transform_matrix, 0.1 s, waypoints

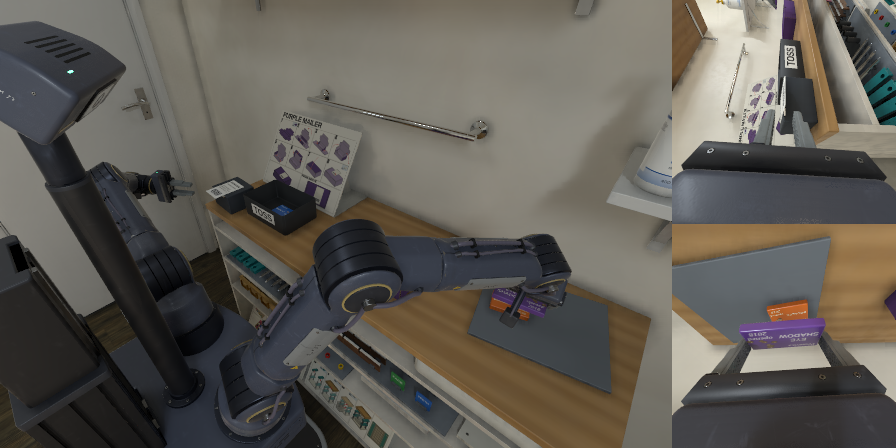R 555 -473 897, 57 8 -82, -14 99 0, 99. L 315 587 862, 59 -80 -7, -4 6 -100, 25. Base. Camera -60 -539 1433, 58 58 -58, 69 -72 -3
right matrix: -0.811 -0.141 0.568 0.555 -0.117 0.990 0.080 -0.473 -0.573 -0.001 -0.819 0.897; gripper: 0.099
left matrix: -0.806 -0.038 0.591 0.315 -0.592 0.060 -0.803 0.587 -0.005 -0.997 -0.071 0.862; gripper: 0.025
base: 0.000 0.000 0.000

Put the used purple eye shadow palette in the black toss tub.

right matrix: -0.809 -0.156 0.567 0.550 -0.129 0.988 0.088 -0.393 -0.574 -0.002 -0.819 0.898; gripper: 0.089
left matrix: -0.806 -0.038 0.591 0.315 -0.592 0.060 -0.804 0.587 -0.004 -0.997 -0.071 0.862
base: 0.000 0.001 0.000
